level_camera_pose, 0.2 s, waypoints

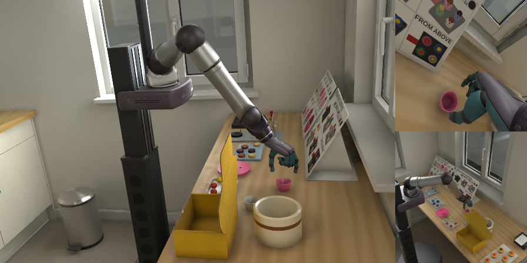R 260 632 1327, 0 100 0, 94 0 -35, 46, tips 15 5 125, 15 89 125, 6 43 74, -10 40 66, -21 39 60. Base. Camera 719, -3 32 95, 100 10 0
R565658582500600500594500465046t500500500i500500500m500500500r500500500l500500500 B500500500

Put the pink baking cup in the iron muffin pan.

R565660582500600500594500465047r500500499
